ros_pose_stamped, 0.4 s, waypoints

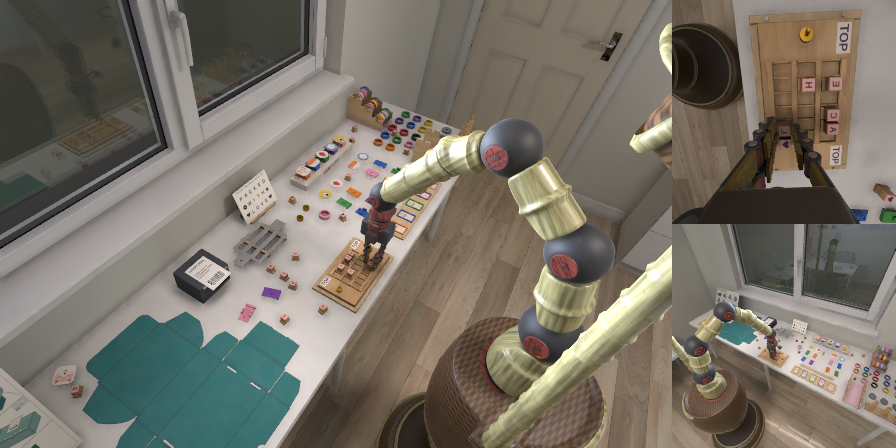R 545 10 58, -1 0 -100, 95 32 -1, 22. Base. Camera 21 688 1085, 50 -48 -72, -64 -77 7
pose: {position: {x: 0.5447, y: 0.0100, z: 0.0582}, orientation: {x: -0.583, y: -0.813, z: 0.002, w: 0.003}}
gripper: {position: 0.0225}
base: {forward: 0.0000, left: 0.0000, turn_left: 0.000}

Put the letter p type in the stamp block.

pose: {position: {x: 0.5417, y: 0.0392, z: 0.0884}, orientation: {x: -0.673, y: -0.739, z: 0.002, w: 0.003}}
gripper: {position: 0.0275}
